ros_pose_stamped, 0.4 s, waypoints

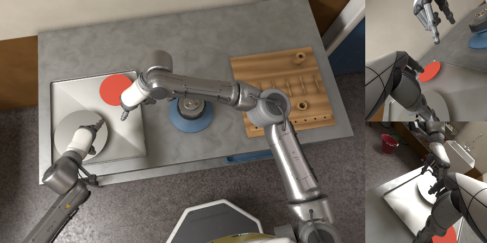R 612 194 172, 0 0 -100, -23 97 0, 74, tips 9 -10 133, 16 112 134, 6 47 80, -11 44 71. L 571 359 113, 30 -16 -94, -84 43 -34, 74, tips 9 10 133, 16 -112 134, 7 -47 80, -10 -43 71. Base. Camera 243 109 1138, 29 -5 -95, -23 -97 -2
right_pose: {position: {x: 0.6124, y: 0.1942, z: 0.1720}, orientation: {x: -0.116, y: 0.993, z: 0.001, w: 0.000}}
right_gripper: {position: 0.0737}
right_thumb: {thumb_x: 0.0087, thumb_y: -0.0104, thumb_z: 0.1329}
right_index: {index_x: 0.0160, index_y: 0.1122, index_z: 0.1342}
right_middle: {middle_x: 0.0063, middle_y: 0.0468, middle_z: 0.0802}
right_ring: {ring_x: -0.0107, ring_y: 0.0435, ring_z: 0.0712}
left_pose: {position: {x: 0.5711, y: 0.3595, z: 0.1134}, orientation: {x: -0.513, y: 0.841, z: -0.149, w: 0.090}}
left_gripper: {position: 0.0736}
left_thumb: {thumb_x: 0.0087, thumb_y: 0.0102, thumb_z: 0.1330}
left_index: {index_x: 0.0162, index_y: -0.1123, index_z: 0.1342}
left_middle: {middle_x: 0.0068, middle_y: -0.0469, middle_z: 0.0804}
left_ring: {ring_x: -0.0105, ring_y: -0.0434, ring_z: 0.0715}
base: {forward: 0.0000, left: 0.0000, turn_left: 0.000}

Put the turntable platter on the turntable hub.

right_pose: {position: {x: 0.6124, y: 0.1944, z: 0.1722}, orientation: {x: -0.116, y: 0.993, z: 0.001, w: 0.001}}
right_gripper: {position: 0.0733}
right_thumb: {thumb_x: 0.0088, thumb_y: -0.0098, thumb_z: 0.1332}
right_index: {index_x: 0.0164, index_y: 0.1121, index_z: 0.1345}
right_middle: {middle_x: 0.0063, middle_y: 0.0468, middle_z: 0.0803}
right_ring: {ring_x: -0.0107, ring_y: 0.0436, ring_z: 0.0705}
left_pose: {position: {x: 0.5710, y: 0.3593, z: 0.1136}, orientation: {x: -0.513, y: 0.841, z: -0.148, w: 0.091}}
left_gripper: {position: 0.0735}
left_thumb: {thumb_x: 0.0085, thumb_y: 0.0095, thumb_z: 0.1337}
left_index: {index_x: 0.0164, index_y: -0.1116, index_z: 0.1344}
left_middle: {middle_x: 0.0069, middle_y: -0.0466, middle_z: 0.0808}
left_ring: {ring_x: -0.0105, ring_y: -0.0428, ring_z: 0.0719}
base: {forward: 0.0000, left: 0.0000, turn_left: 0.186}
